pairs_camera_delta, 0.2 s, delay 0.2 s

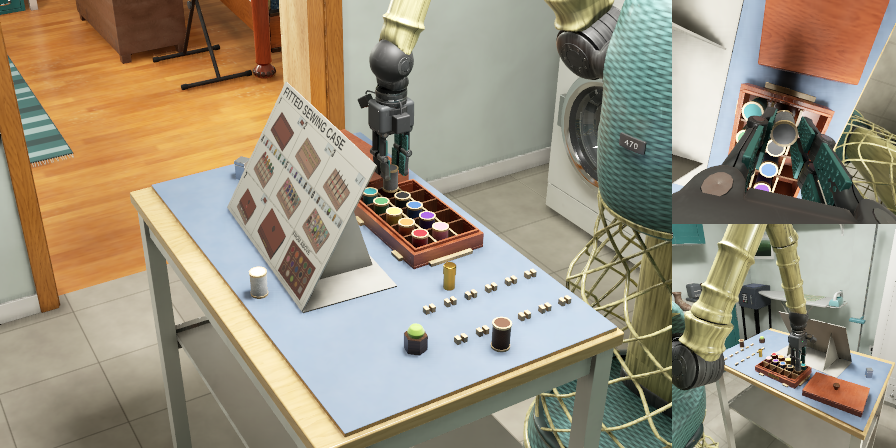R 114 -121 1991, 2 86 51, 88 -25 39, 30. Base. Camera 1032, -3 -86 -51

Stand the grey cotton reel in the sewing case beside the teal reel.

position x=+1 y=+35 z=+20 rotation rx=+0.5 ry=+0.1 rz=-0.2 grip=-4 | base forward=+0 left=+0 turn_left=+0.0
